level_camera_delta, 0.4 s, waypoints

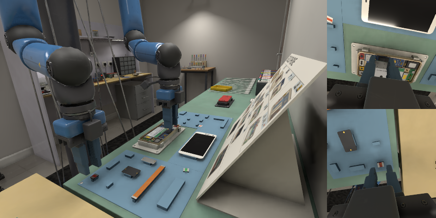R -183 242 354, 0 100 0, -50 0 -86, 23. L 16 232 566, 0 100 0, -51 0 -86, 28. Base. Camera 282, -1 30 95, 100 4 0

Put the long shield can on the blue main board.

R500500500500500500500 L496502496500500501495 B499500500
